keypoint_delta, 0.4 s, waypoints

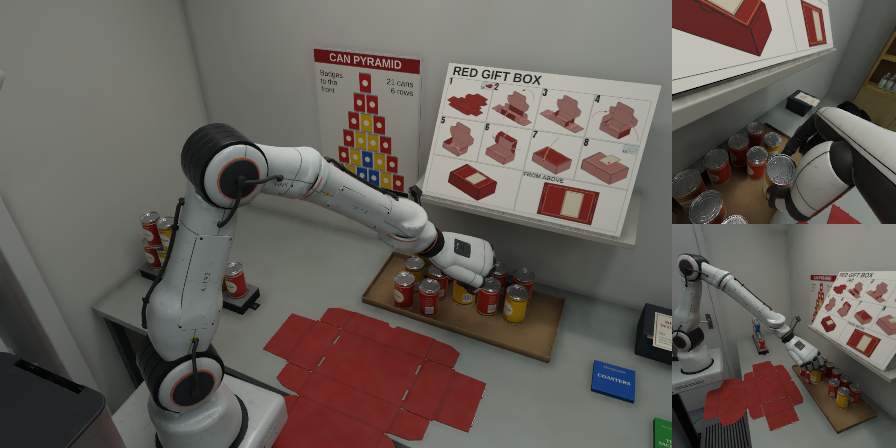R 254 827 931, 11 91 40, 98 -2 -22, 28, tips 21 33 176, 22 101 178, 9 64 89, -15 61 80, -31 59 72. Base. Camera 1011, -4 58 81, 100 6 0

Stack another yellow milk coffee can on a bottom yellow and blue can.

R386413517495501492467502510t503527493i503473493m500500500r500500500l501500500 B500500500
